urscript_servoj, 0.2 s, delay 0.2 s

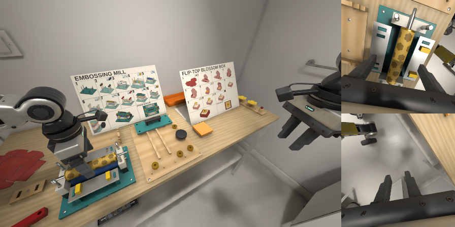R joints 110 80 -92 123 -77 103 -45, 332 -330 192, 0 0 -100, 100 -1 0, 31. L joints 98 71 -98 131 92 -88 0, 327 260 104, 0 0 -100, -86 -51 0, 94. Torso joints 359. Base. Head 0 37. Camera 127 0 441, 80 0 -61, 0 -100 0
servoj([1.9170, 1.3934, -1.5998, 2.1447, -1.3483, 1.7946, -0.7899]) # right
rq_move(184) # right
servoj([1.7100, 1.2464, -1.7052, 2.2859, 1.6004, -1.5368, 0.0034]) # left
rq_move(36) # left
set_torso([0.359])
set_base([0.000, 0.000, 0.0000])
set_head([-0.0011, 0.6504])

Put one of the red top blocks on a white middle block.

servoj([1.7246, 1.2327, -1.6734, 2.2564, 1.6337, -1.5682, 0.2723]) # left
set_head([-0.0037, 0.6507])
